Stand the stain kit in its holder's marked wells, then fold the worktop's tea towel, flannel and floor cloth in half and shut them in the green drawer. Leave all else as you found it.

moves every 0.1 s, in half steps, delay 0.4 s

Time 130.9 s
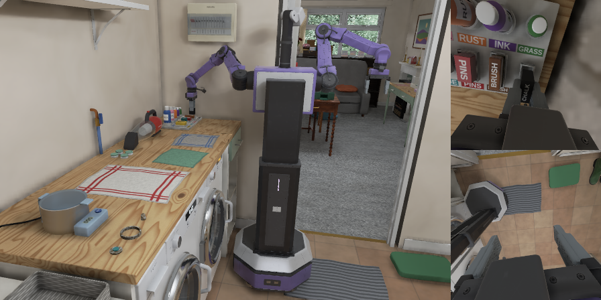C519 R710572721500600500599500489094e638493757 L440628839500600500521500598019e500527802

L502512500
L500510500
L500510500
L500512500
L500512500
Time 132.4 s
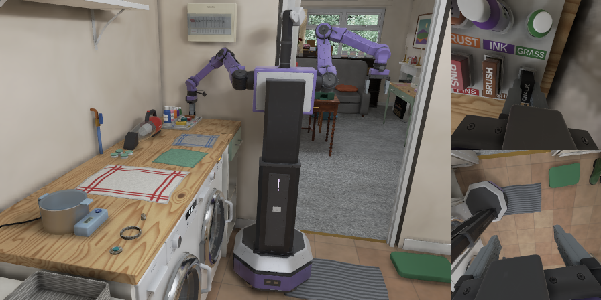C519 R710573721500600500599500489094e638493757 L440634839500600500521500598019e499530803

hold
hold
hold
L500500500500500500517
hold
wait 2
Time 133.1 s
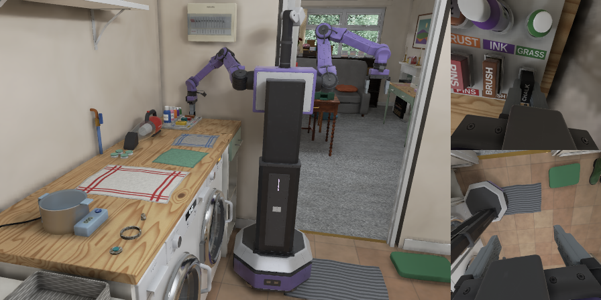C519 R710572721500600500599500489094e638493757 L440634839500600500521500598019e499530803

R495514513500500502460e504508520 L500494498500500500524
R491530527500500504460e506518538 L500488498
R484552544501502506460e504522544 L500480500
R479566556501502506478e500522538 L502476502
R474578567501502508500e497518532 L500472502
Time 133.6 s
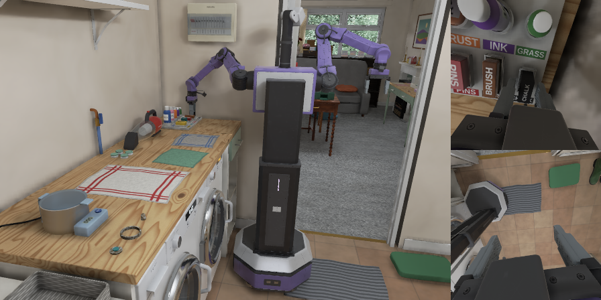C519 R709573722499600500599501489073e638493758 L440634838500600500521500598060e499530803

R471584571503502508500e499518530 L500470498
R469588575503504508500 L500468498
R469588575503504508500e508510517 L500466498
R471588577503502510500e513508513 L502466500
R471588577503502510500 L502466500
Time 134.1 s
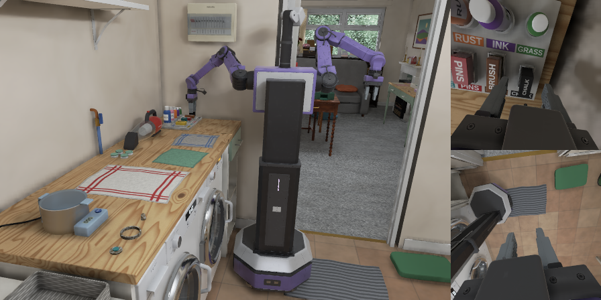C519 R706586733495600500599505488036e639498766 L440629839499600500521500598060e500527802

R471590577503502510500 L504468498
R469588577503504508500 L504468496
R470588579503504508500e533520527 L505468493
R468588580503502508500e533526531 L509470489
R459586576503502510500e533528531 L511472487
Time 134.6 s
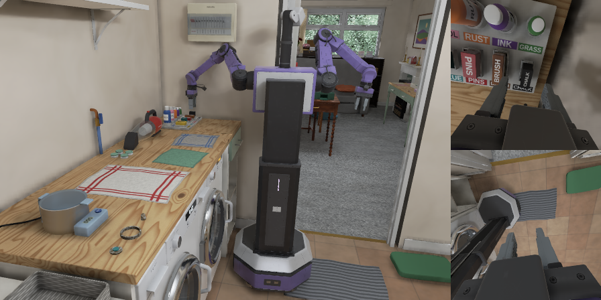C519 R700605749488599501598512486036e642501770 L440622838499600500521500598060e501523801

R451584575505502510500e529528527 L513474487
R438578568505504512500e524524524 L517476484
R426572564506504516500e522522520 L518480482
R411564555504502518500 L520484478
R400556550504502520500 L520486478
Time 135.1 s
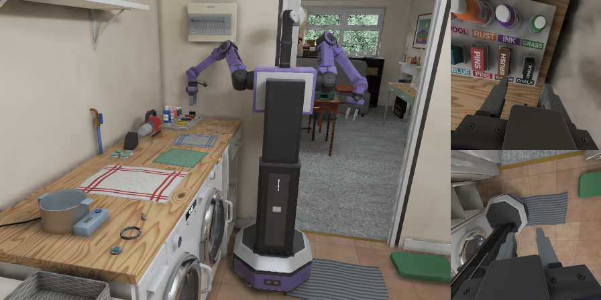C519 R691626766481598503597519484036e649506776 L442615836499600500521500598060e504518798

R391548541504502522500e515512509 L520488478
R387540535506502522500e515510509 L522488478
R385538531506502522500e515512509 L522490476500500498500
R385536531506502522500e517516512 L522490476
R385536531504502522500 L522492476
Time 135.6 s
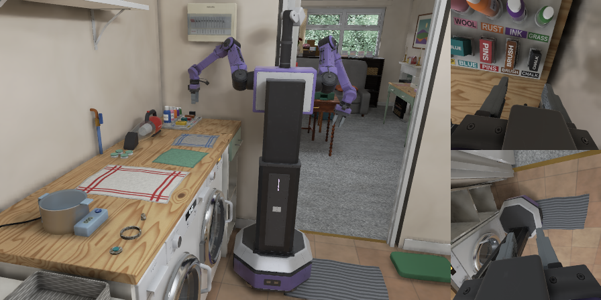C519 R674637776471595505594530483036e652510780 L446612832499600500521500598060e508514796

R385534531504502522500 L522492478
R383534532504500522500e518532520 L522492478
R382532530504502522500e514538525 L522492476
R382530526506502520500e509542527 L522490476
R380528522506502520500e507546529 L522490478
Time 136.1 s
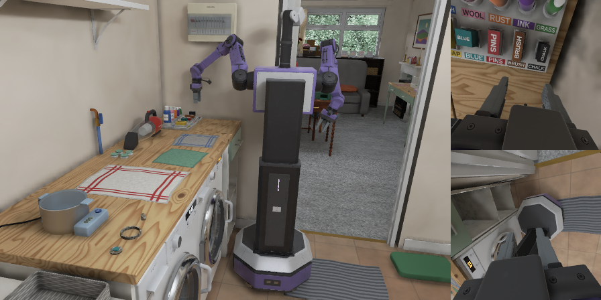C519 R650645783457590508588544482036e655514783 L450610827500600501521499598060e512509793

R379526516506500520500e499548530 L524492478
R379522512504500520500e491550529 L524492478
R376518508504500520500e481550528 L524492478
R376516504504500520500 L522492476
R375514500506500518500 L522492476
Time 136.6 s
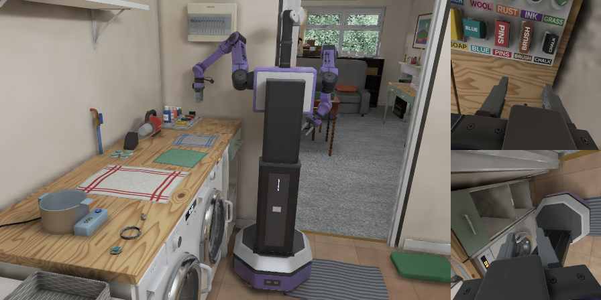C519 R625652788445582511581557483036e657523789 L455608823500600500521500598060e517506790

R375512498506500518500 L522492476
R375510496506500518500 L522490478
R375510496504500518500 L522490478
R377510496504500518500 L522492476
R377510496504500518500 L522492476
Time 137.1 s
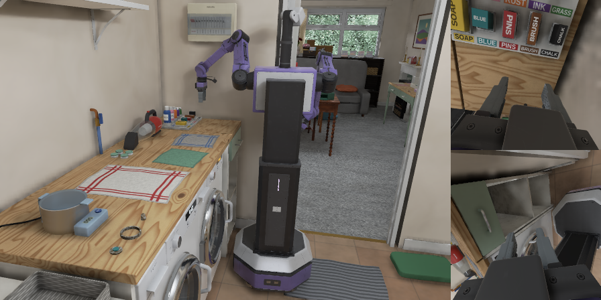C519 R599656789434574513573567485036e651534794 L460607818500600500521500598060e521503787

R377510496506500518500 L522492478
R375510496506500518500 L524492478
R375514500506500518500e450566505 L524490478
R378518502504502516500e466576503 L522490476e527494485
R380524508e472578501 L522492476e519498490
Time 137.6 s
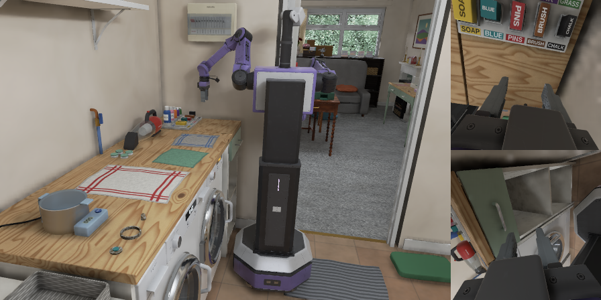C519 R573658788426565515564576486036e640545798 L464605813500600500521500598060e525500783

R385528511e474580497 L522492478
R397530514e471572493 L522492480
R411528515e473562491 L518492482
R431524513e477550490 L515494484
R449518511e475534490 L511496489
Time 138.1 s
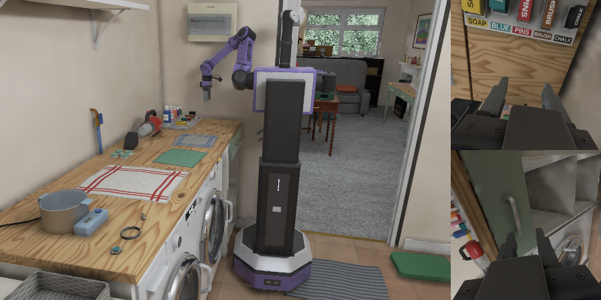C519 R547663788420558517557582488036e632560799 L469603808500600500521500598060e530498779

R471512507e483518494
Re492508497
hold
hold
hold
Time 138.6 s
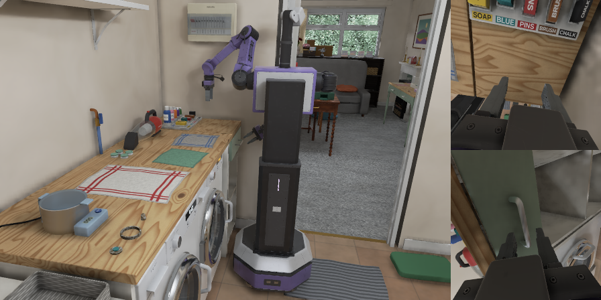C519 R533668791420558517557582488036e627570797 L472602805500600500521500598060e534497777

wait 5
R498500500
R494504501
R490506501
R488508501e504516498
R488508501500498502500e506520497
R488508503e506522497
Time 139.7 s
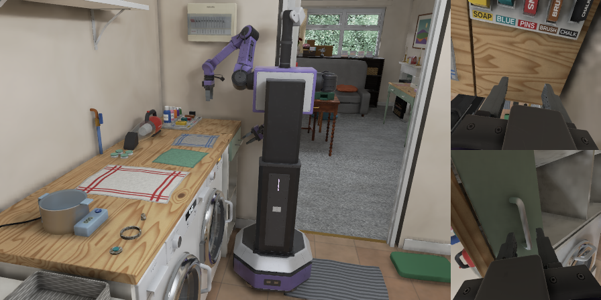C519 R532668791420558517557582488036e626570797 L472602805500600500521500598060e534497777

R490508503e498516496
R488508503e498514496
R488508501
R488508501 L500500498
R488508501
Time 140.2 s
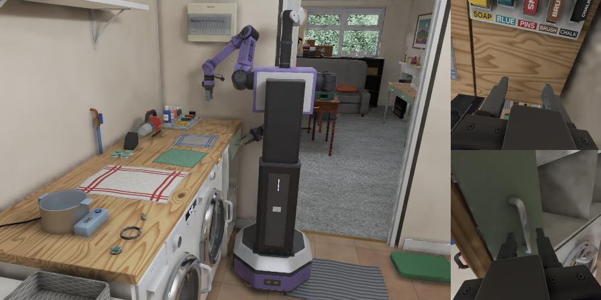C519 R530670792420557517556582489036e626574796 L472602805500600500521500598060e534497777

R488508501
R488508501
R488508503
R488508503
R488508503
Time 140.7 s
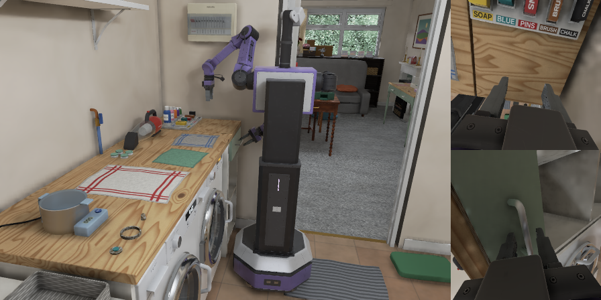C519 R527671792420557516556582489036e625576795 L472602805500600500521500598060e534497777

R488508501
R492506501
hold
hold
hold
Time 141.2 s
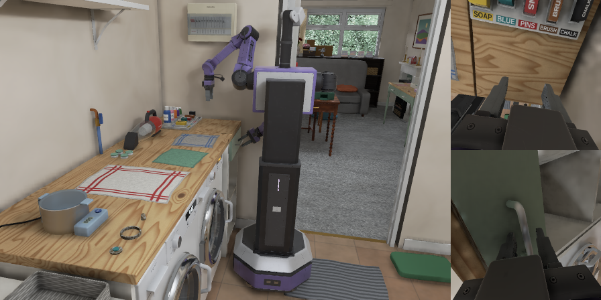C519 R525673793420557516556582488036e623578794 L472602805500600500521500598060e534497777

R500500500500500500464
hold
hold
hold
hold
hold
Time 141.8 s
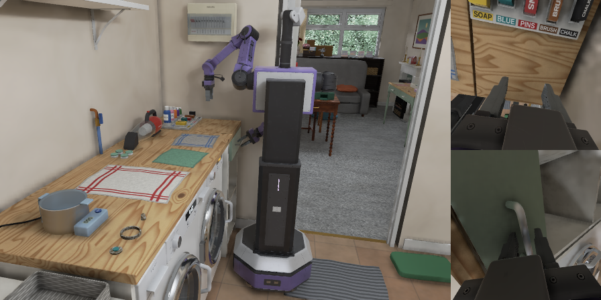C519 R524674793420557516556582489012e622579794 L472602805500600500521500598060e534497777

R502500500
R506500499
R510500497
R516500496
R522500496
R527500493
R537498492
R545498490 L506496497500500500500
R551500489e537496510
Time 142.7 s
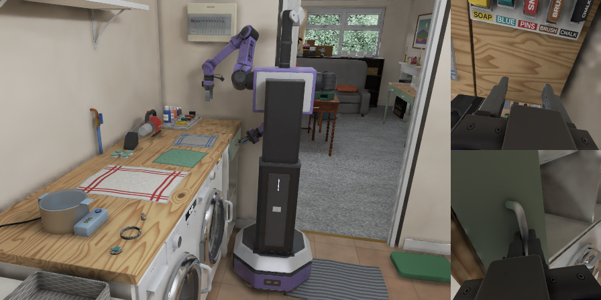C519 R525674793419557516556582489012e623579794 L472602805500600500521500598060e534497777

R551500489e543498510
R551500489e541500508
R551500489 L500500500
R553500489
R555500489
